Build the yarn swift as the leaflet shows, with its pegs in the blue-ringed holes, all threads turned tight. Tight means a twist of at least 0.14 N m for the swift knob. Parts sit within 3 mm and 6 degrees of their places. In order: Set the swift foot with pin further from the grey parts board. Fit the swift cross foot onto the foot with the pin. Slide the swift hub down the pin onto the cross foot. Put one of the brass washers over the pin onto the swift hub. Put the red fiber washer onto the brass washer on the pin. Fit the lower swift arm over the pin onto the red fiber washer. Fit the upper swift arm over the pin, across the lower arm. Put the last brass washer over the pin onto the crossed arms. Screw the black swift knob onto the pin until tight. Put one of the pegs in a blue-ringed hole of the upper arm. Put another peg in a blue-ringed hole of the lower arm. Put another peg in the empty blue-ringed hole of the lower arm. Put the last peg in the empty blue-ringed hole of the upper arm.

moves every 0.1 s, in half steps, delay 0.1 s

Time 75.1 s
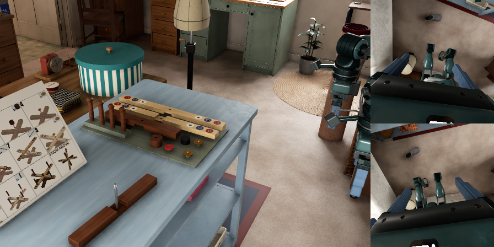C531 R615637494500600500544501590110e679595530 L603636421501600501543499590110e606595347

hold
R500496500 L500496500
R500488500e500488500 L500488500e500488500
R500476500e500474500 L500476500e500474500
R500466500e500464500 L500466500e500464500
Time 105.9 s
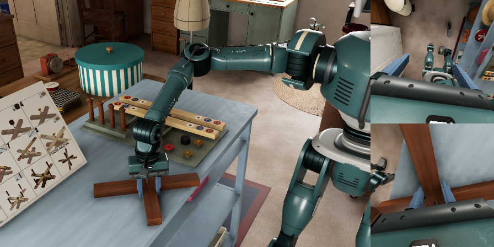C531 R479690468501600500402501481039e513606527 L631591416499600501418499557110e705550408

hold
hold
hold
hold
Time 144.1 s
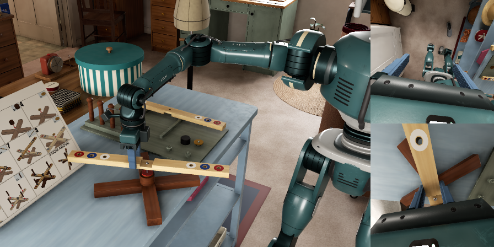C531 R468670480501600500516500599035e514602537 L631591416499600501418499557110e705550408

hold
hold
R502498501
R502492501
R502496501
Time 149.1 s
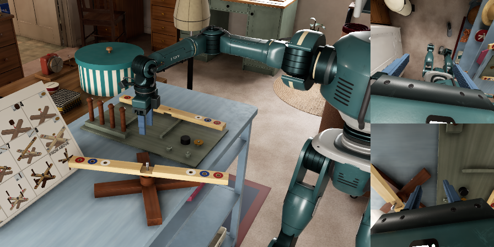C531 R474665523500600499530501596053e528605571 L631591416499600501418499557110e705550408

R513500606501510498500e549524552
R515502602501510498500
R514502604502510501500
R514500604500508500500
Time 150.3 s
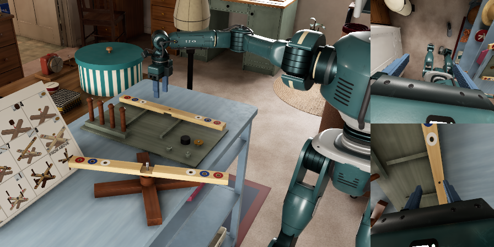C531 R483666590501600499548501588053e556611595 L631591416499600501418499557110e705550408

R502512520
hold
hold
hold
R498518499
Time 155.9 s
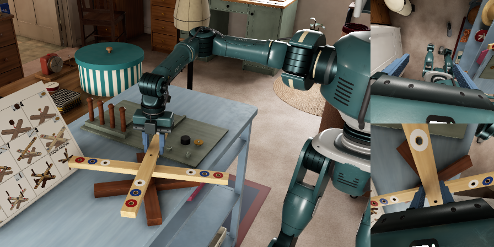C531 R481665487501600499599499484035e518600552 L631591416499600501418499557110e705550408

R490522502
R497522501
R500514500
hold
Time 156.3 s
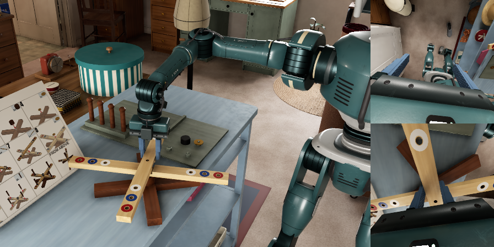C531 R479670487500600498599500484035e517601551 L631591416499600501418499557110e705550408

hold
hold
R500506500
R500514500
R501510498
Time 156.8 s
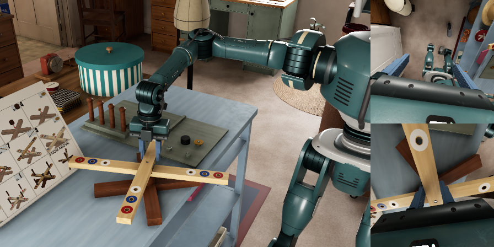C531 R479672487500600498599500484035e517601550 L631591416499600501418499557110e705550408

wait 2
R500500500
hold
R500504500
R500508500
hold
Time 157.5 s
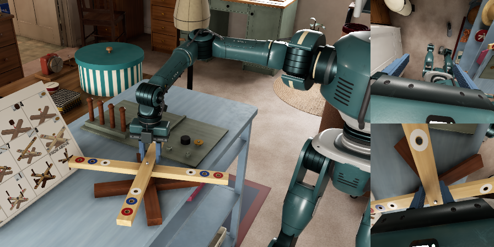C531 R479673487500600498599500484035e517601550 L631591416499600501418499557110e705550408

hold
hold
R497498501
R497492501
R498496499
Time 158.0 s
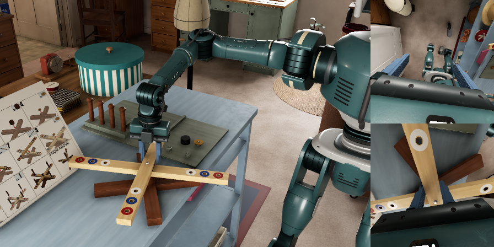C531 R479673487500600498599500484035e517602550 L631591416499600501418499557110e705550408

R501506498
R500508500
R500506500
hold
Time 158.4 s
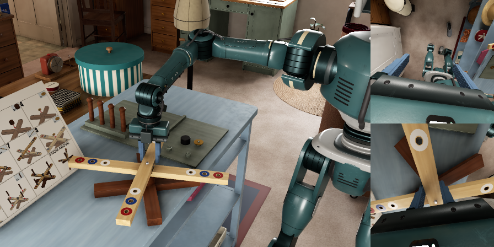C531 R478673487500600498599500484035e517602550 L631591416499600501418499557110e705550408

hold
R502496501
R502492501
R500498500
R500508500500498500500
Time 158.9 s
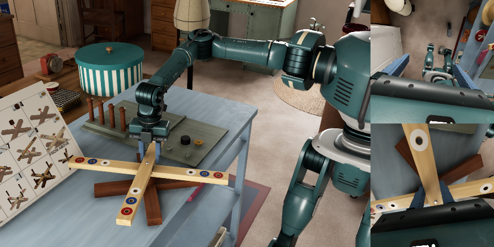C531 R479672487500600498599500484035e517602550 L631591416499600501418499557110e705550408

R500508500
R500502500500500500500
hold
hold
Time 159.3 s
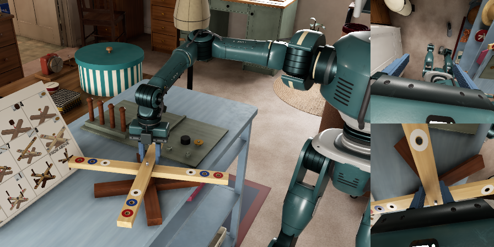C531 R479673487500600499599500484035e517602550 L631591416499600501418499557110e705550408

R500508500
R500518500
R500514500
hold
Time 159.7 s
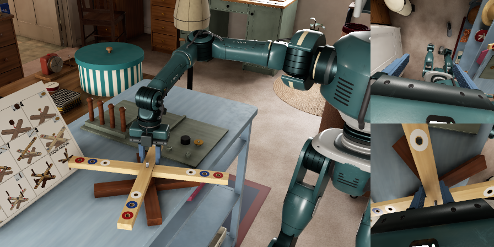C531 R479676487500600499599500484035e517602549 L631591416499600501418499557110e705550408

hold
R500500500500500500512
hold
hold
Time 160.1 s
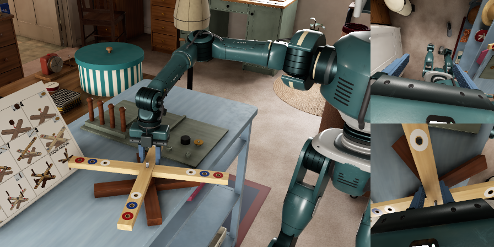C531 R479676487500600499599500484040e517602549 L631591416499600501418499557110e705550408

hold
hold
hold
R500478500
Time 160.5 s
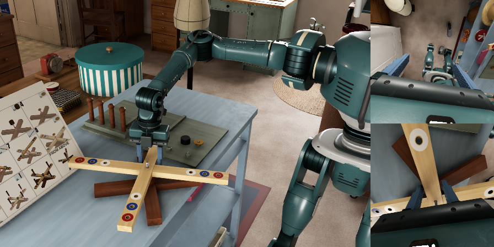C531 R479676487500600499599500484047e517602549 L631591416499600501418499557110e705550408

R503456503500500500504
R514448517500494500500
R529454534500486500500
R545472557500476500500
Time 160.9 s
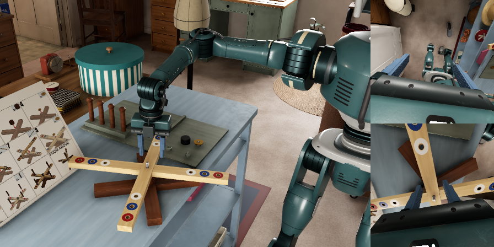C531 R481667490500600498599500487051e518601552 L631591416499600501418499557110e705550408

R559492571502470501500
R564502578502468501500
R566504579500466500500
R566504579501466498500e568534580
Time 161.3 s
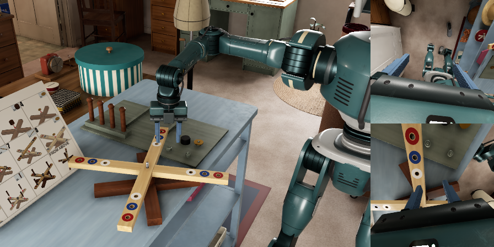C531 R493665505499600499600501510051e526605569 L631591416499600501418499557110e705550408

R564504580501468498500
R564504578500468500500
R564504578502468501500
R559504569503468499500e582516553
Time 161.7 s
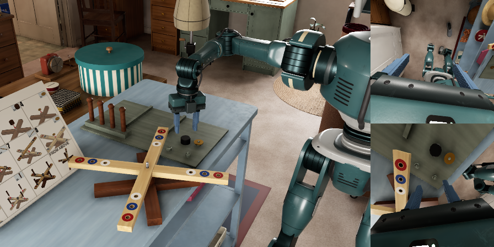C531 R508666522499600498594501534051e543611586 L631591416499600501418499557110e705550408

R550506561501472498500e575516539
R534512543500482500500e558510527
R521516527500492500500
R510512511501498498500
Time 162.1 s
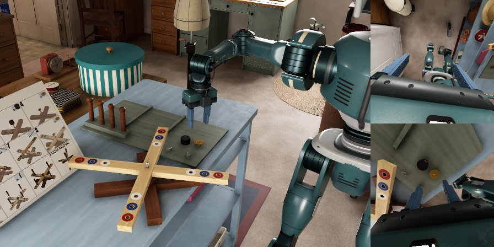C531 R518668534499600498586502550051e559614596 L631591416499600501418499557110e705550408

hold
hold
R500500500500500500500
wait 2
R499518502
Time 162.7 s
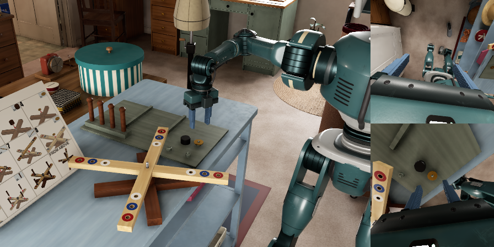C531 R518669535500600499586501551051e561614597 L631591416499600501418499557110e705550408

R498536504
R499550502e497504497
R500556500e493504495
R500550500500500500500e492504494
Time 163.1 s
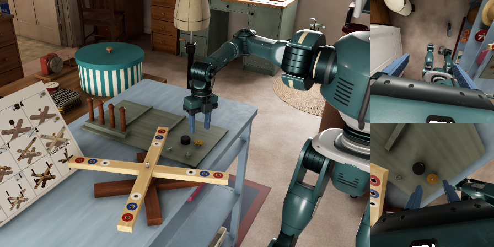C531 R518676535500600499586501551051e561614597 L631591416499600501418499557110e705550408

R500540500e494504498
R498532499
R500526500
R502514501
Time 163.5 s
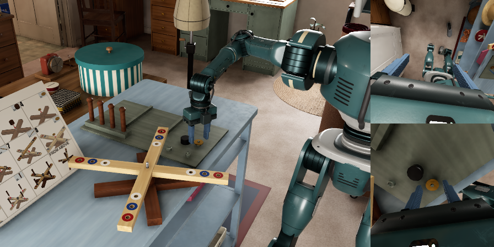C531 R518685535500600499586501551051e559615596 L631591416499600501418499557110e705550408

hold
hold
R500500500500500500460
R500500500500500500460
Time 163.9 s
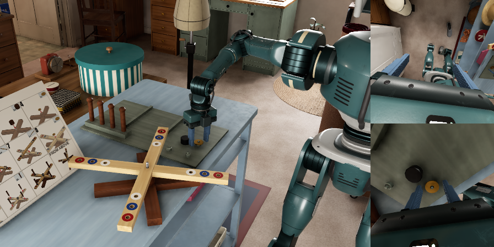C531 R518687535500600499586501551051e559615596 L631591416499600501418499557110e705550408

R500500500500500500460
R500500500500500500460
hold
hold
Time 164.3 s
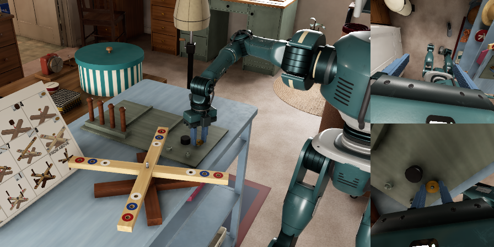C531 R518687535500600499586501551031e559615596 L631591416499600501418499557110e705550408

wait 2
R498478499
R494454493
R479446473500504500500e473502486
R458446451500508500500e443502471
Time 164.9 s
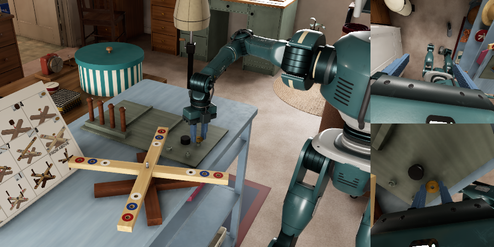C531 R518682535500600499586501551031e559614596 L631591416499600501418499557110e705550408

R441456435500510500500e418492454
R436466427500512500500e411482444
R435470424500512500500e414478437
R434470426500512500500
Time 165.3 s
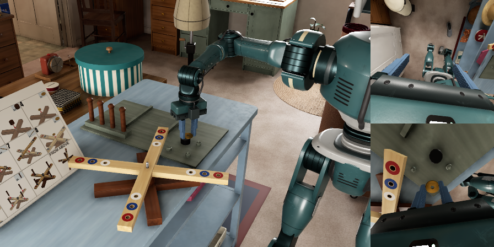C531 R506673522500600499590500544031e543612586 L631591416499600501418499557110e705550408

R433470423499512502500
R433470423499512502500
R434470426500512500500
R434472426500510500500
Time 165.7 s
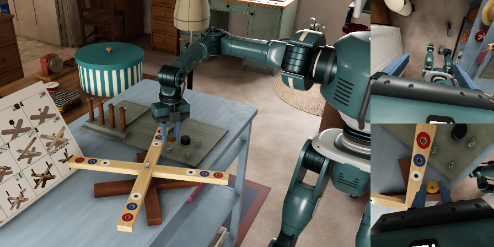C531 R492666505500600499593500536031e527606571 L631591416499600501418499557110e705550408

R439476430499510502500
R446482438499512502500e470474428
R464504458e481480448
R479522478
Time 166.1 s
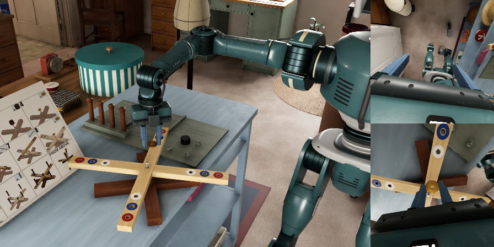C531 R478661490500600499596500527031e518599553 L631591416499600501418499557110e705550408

R492520494
R498508499
hold
hold
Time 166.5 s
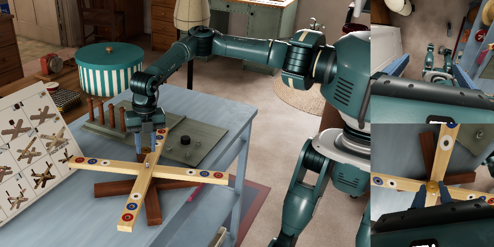C531 R476664487500600499596500527031e517598548 L631591416499600501418499557110e705550408

R505500478
R509502460
R507508457
R505512467
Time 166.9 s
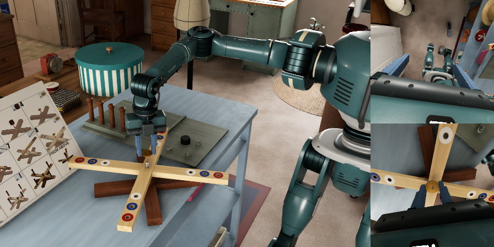C531 R477664483500600499596500527031e516598545 L631591416499600501418499557110e705550408

R503520482
R502524494
R500516500
hold
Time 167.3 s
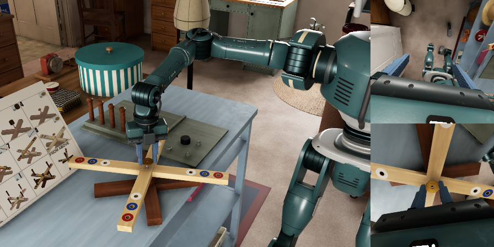C531 R477668478500600499596500527031e515598541 L631591416499600501418499557110e705550408

hold
hold
R500510500
R500520500
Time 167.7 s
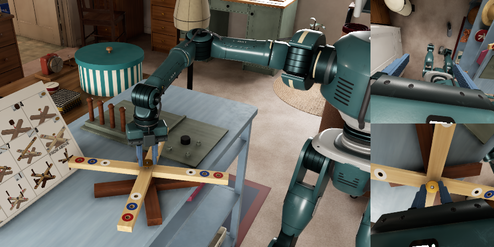C531 R477669478500600499596500527030e515599541 L631591416499600501418499557110e705550408

R499516502
R500506500500500500515
hold
hold
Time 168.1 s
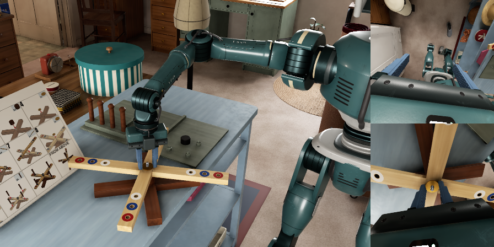C531 R477672478500600499596500527036e515599540 L631591416499600501418499557110e705550408

hold
hold
hold
R501478503
R504458511500500500505
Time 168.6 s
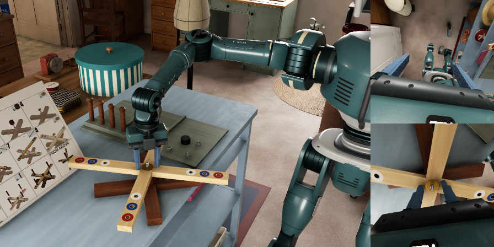C531 R477671478500600499596500527045e515599540 L631591416499600501418499557110e705550408

R517458536500496500500
R531472565500492500500
R538490584500490500500
R543502588501488498500
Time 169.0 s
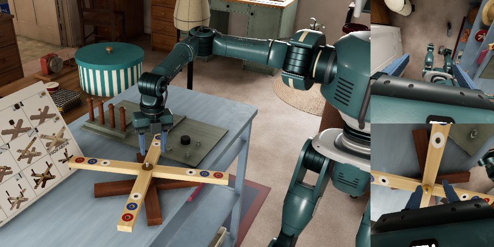C531 R482664488500600499595501530050e517599551 L631591416499600501418499557110e705550408

R544506591501488498500
R543506593500488500500
R543506593500490500500e562540579
R545508592501490498500
